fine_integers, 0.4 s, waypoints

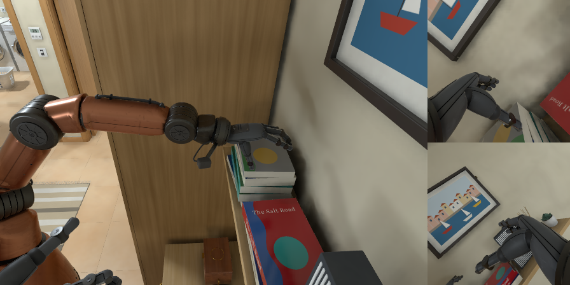R 435 -194 295, 75 63 17, 62 -77 12, 81, tips 13 -10 103, 18 89 104, 3 90 105, -11 90 102. L 729 97 183, 64 -5 -77, -76 5 -64, 81, tips 13 10 103, 18 -89 104, 3 -90 105, -11 -90 102. Camera 551 -362 558, 8 81 -59, 100 -8 4
43528,-19392,29510,-16315,-7132,-20352,8060,1251,-1033,10330,1776,8897,10428,329,8961,10529,-1056,8988,10218,72908,9746,18292,-17677,18861,-6949,8060,1263,1032,10331,1774,-8901,10426,333,-8950,10525,-1054,-9012,10209

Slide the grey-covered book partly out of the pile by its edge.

43630,-19454,29476,-16314,-7131,-20348,8060,1251,-1032,10330,1776,8896,10428,329,8961,10529,-1056,8988,10219,77680,10248,15302,-18034,17452,-7149,8060,1259,1026,10333,1776,-8897,10428,332,-8946,10526,-1057,-9015,10208
